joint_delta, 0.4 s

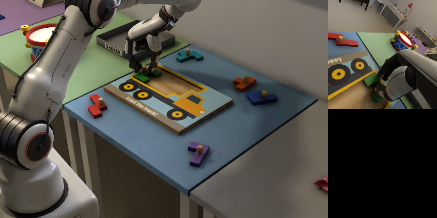R joints -18 42 68 3 103 -149, 596 296 45, -1 0 -100, -60 80 1, 25, tips 21 43 177, 33 90 178, 8 89 178, -14 56 92, -30 56 84. Torso joints 328. Base. Camera -196 -945 870, 47 68 -56, 81 -59 -2

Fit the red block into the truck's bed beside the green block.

R505436552516485543499t500501500i500501500m500500500r500501501l500500501
